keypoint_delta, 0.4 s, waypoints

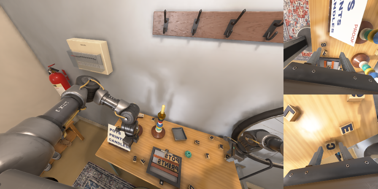R 629 791 241, 0 100 -1, 62 1 78, 52. L -61 658 278, 1 100 1, 49 -1 87, 60. Base. Camera 828, 0 65 76, 100 0 0

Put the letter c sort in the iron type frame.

R500512500499500499499499500 L500500500 B500500500
